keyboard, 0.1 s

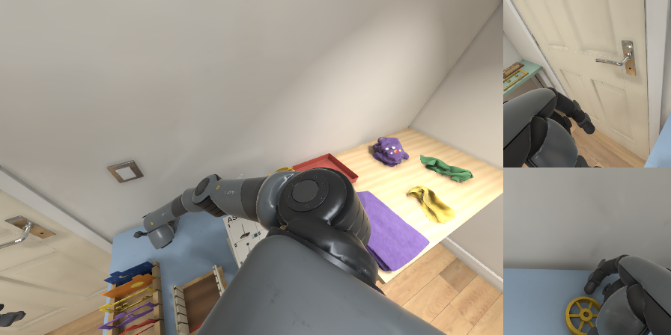R -412 795 370, -36 93 1, 6 1 100, 36, tips 17 10 114, 27 83 116, 6 44 75, -13 41 66. L -527 471 31, 6 96 28, 100 -4 -7, 26, tips 17 -17 123, 26 -75 125, 6 -43 75, -13 -40 66. Base. Head -55 45. Camera 802, 0 70 71, 100 0 0

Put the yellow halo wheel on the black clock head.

R> f1 x9 thumb 0 3 -1 index -1 -3 -1 middle 0 0 -2 ring 0 0 -2
